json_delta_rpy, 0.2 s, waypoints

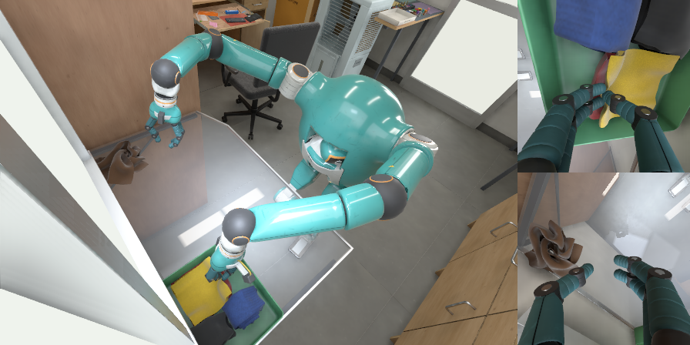R 573 -357 969, 16 -6 -99, -64 75 -15, 29, tips 0 -23 145, 12 22 147, -12 22 146. L 691 76 887, 19 -2 -98, 98 -8 19, 0, tips 0 6 145, 12 -5 147, -12 -6 147. Base. Camera 814 227 1574, -50 -38 -78, -71 69 12

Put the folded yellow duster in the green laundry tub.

{"right": {"position": {"x": -0.1, "y": 0.0, "z": 0.0}, "index": {"index_x": 0.0, "index_y": 0.2, "index_z": 0.0}, "middle": {"middle_x": 0.0, "middle_y": 0.3, "middle_z": 0.2}}, "left": {"position": {"x": -0.4, "y": -0.4, "z": 0.4}, "grip": 0.16, "thumb": {"thumb_x": 0.0, "thumb_y": 15.0, "thumb_z": 0.0}, "index": {"index_x": 0.0, "index_y": -15.0, "index_z": 0.0}, "middle": {"middle_x": 0.0, "middle_y": -14.0, "middle_z": -1.0}}, "base": {"forward": 0.0, "left": 0.1, "turn_left": 0.0}}
